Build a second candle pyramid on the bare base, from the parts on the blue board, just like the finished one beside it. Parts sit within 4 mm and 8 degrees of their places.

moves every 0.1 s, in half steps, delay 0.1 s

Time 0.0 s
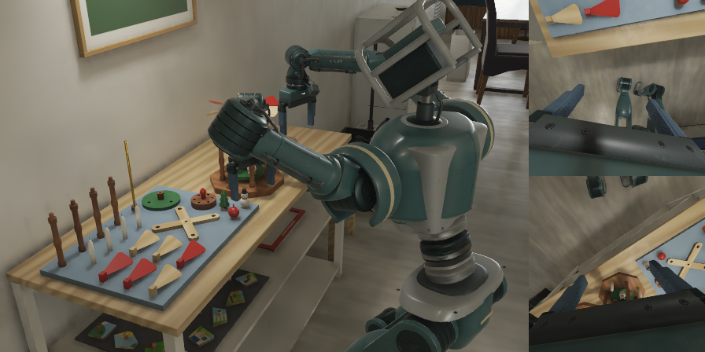C526 R524644632500600500427500432110e598600644 L491653545500600500572500569110e488583471

hold
R500496500 L500496500
R500486500e500486500 L500486500e500486500
R500470500e500470500 L500472500e500470500
R500458500e500458500 L500458500e500458500
R500450500e500454498 L500448500e502454500
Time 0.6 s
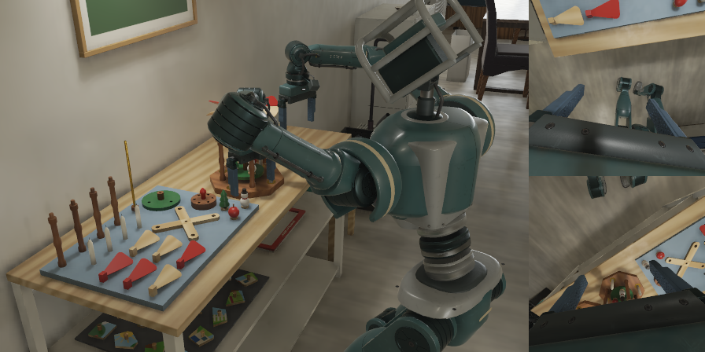C526 R524639632500600500427500432110e598597644 L491649545500600500572500569110e488581471

R500448500e500454498 L500448500e502456498
R500454500e500458500 L500456500e500458500
R500458500e500458500 L500456500e500458500
R500458500e500458500 L500456500e500456500
R500458500e500456500 L500458500e500456500
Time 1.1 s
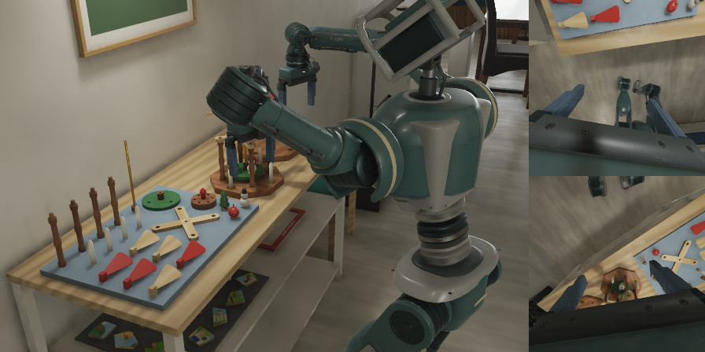C526 R524626632500600500427500432110e597585643 L491636545500600500572500569110e488569471

R500458500e500456500 L500460500e500456500
R500458500e500458500 L500458500e500458500
R500458500e500458500 L500458500e500458500
R500460500e500458500 L500460500e500458500
R500464500e500460502 L500464500e498460502
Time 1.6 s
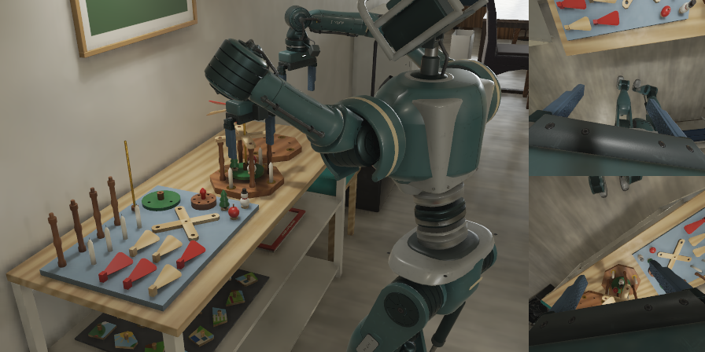C526 R524615632500600500427500432110e597574643 L491624545500600500572500569110e488557471

R500474500e501466504 L500474500e496464502
L500488500
hold
R500500500
hold
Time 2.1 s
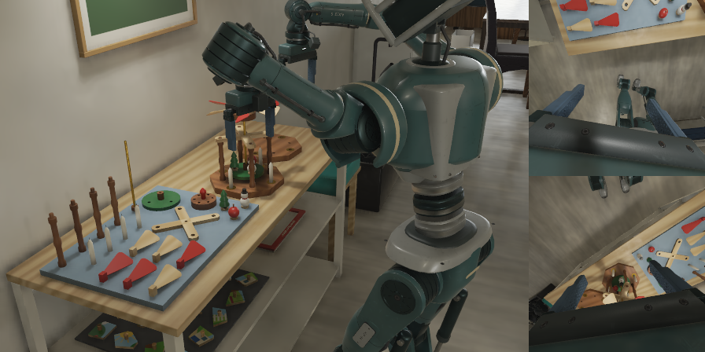C526 R524611632500600500427500432110e598568644 L491620545500600500572500569110e488551471

hold
hold
B503501506
B508502516
B514504529
B521505542
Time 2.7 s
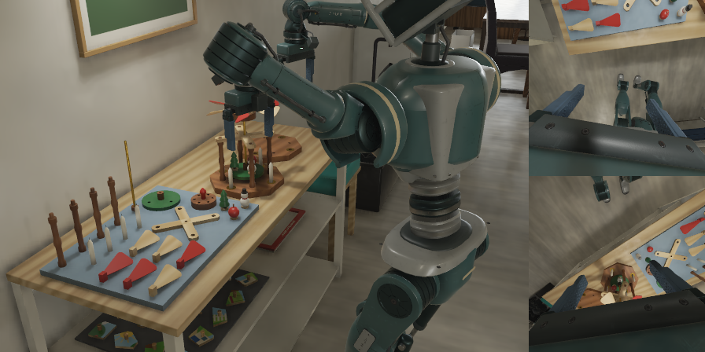C526 R522611631499600500428500430110e594567644 L490620543499600500571500571110e488551470

B526507553
B530509562
B534511569
B536511575
B538512578
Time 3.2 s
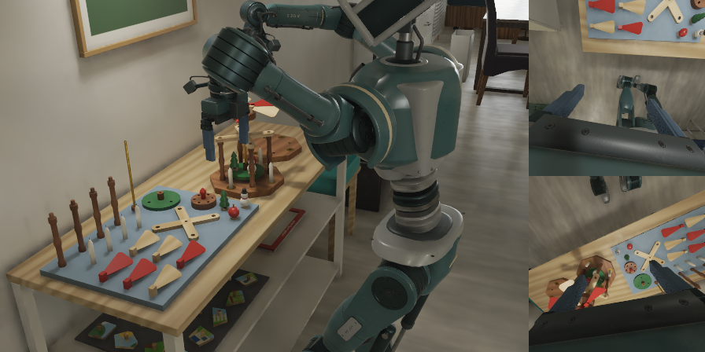C526 R490611621500600500444500417110e558567649 L476620529499600500555500583110e489551457

B538512578
B537512576
B535511573
B532510568
B529508560
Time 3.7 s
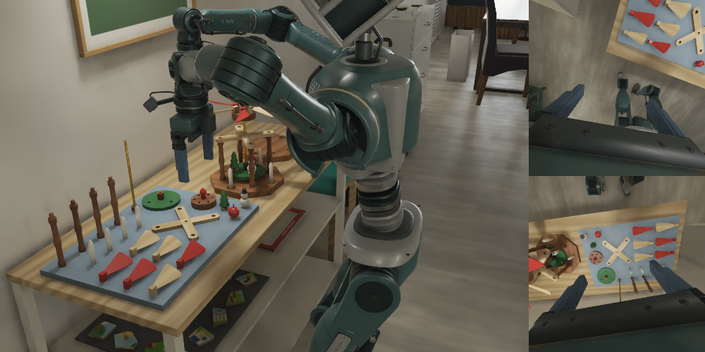C526 R449611597500600500469500405110e508567643 L462620505500600500530500595110e495551439

B524507550
B519505539
B513504527
B507502513
hold
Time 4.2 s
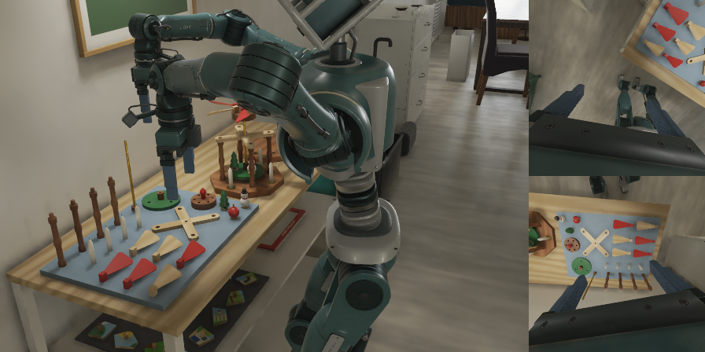C526 R429611577500600500486500401110e479567632 L457620488500600500513500599110e501551429

hold
hold
hold
R496504502500500500460
R488520514500500502460
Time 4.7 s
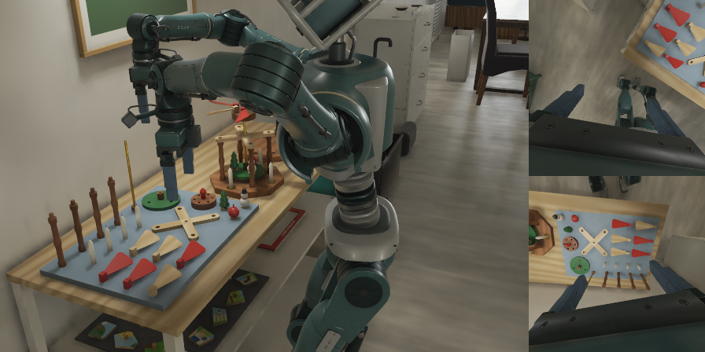C526 R429611577500600500486500401110e478567632 L457620488500600500513500599110e501551429

R476542529501502504460
R459566546501502506460
R449580557501502508460
R445586561501502508460
R447588561501502508460
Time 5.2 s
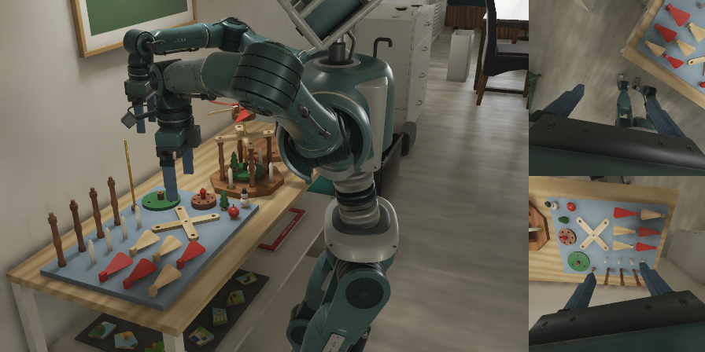C526 R420623585496600501485500401072e477574636 L457620488500600500512500599110e501551429

R449592557501502508468
R451594555501502508500
R454598550503502510500
R459602544504504512500e496544502
R468608534e493546495
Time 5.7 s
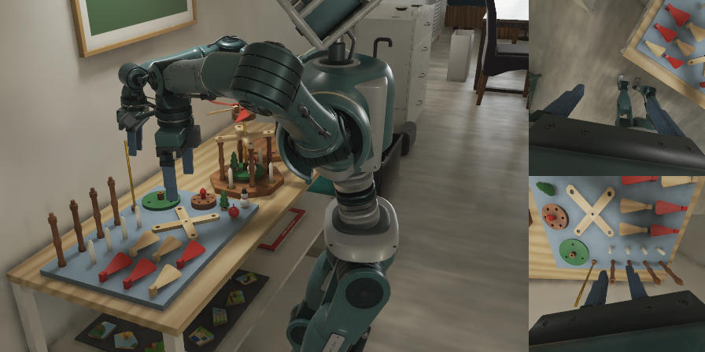C526 R407648600489599502483500401031e476588639 L457620488500600500512500599110e501551429

R475610527
R482614520
R488614514
R493596507
R498572502
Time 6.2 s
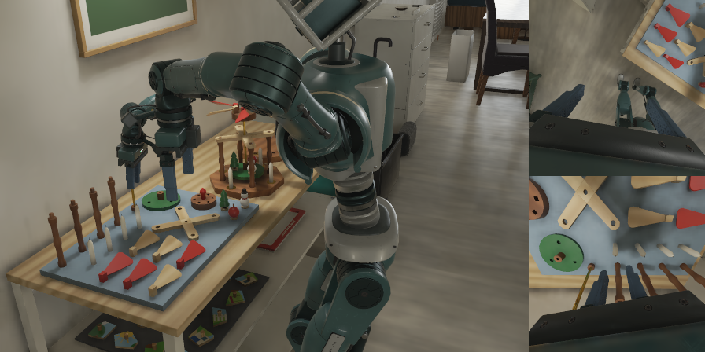C526 R400677607486599503482500402031e474602635 L457620488500600500512500599110e501551429

R500538500
R500514500
hold
hold
hold
R500516500
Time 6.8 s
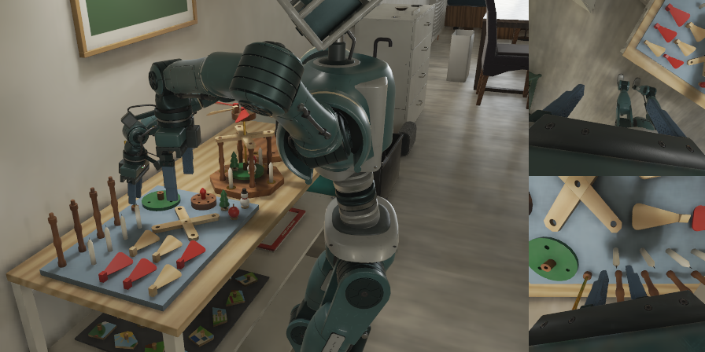C526 R400687607486599503482500402031e473608633 L457620488500600500512500599110e501551429

R502536500
R502550500
R500552500
R500546498
R500534498
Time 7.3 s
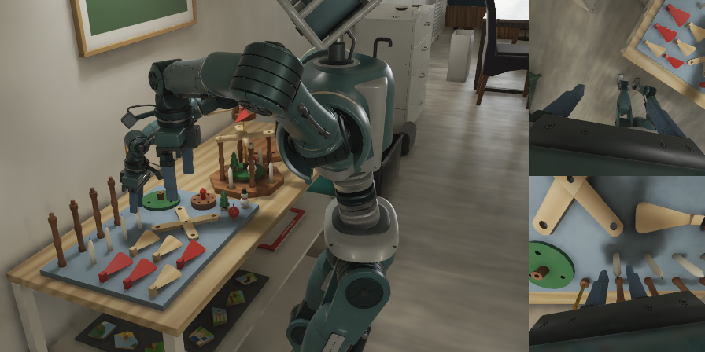C526 R400696607486599503482500402031e473613630 L457620488500600500512500599110e501551429

R500516500
R502506500500500500469
hold
R500500500
hold
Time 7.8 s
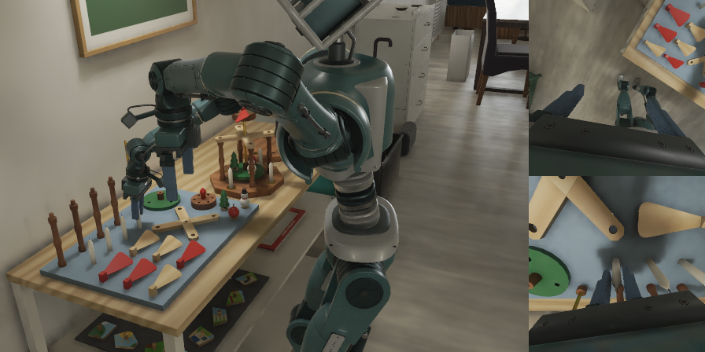C526 R400701607486599503482500402016e473616628 L457620488500600500512500599110e501551429

hold
hold
R500496500
R500478500
R500454502
R500424502
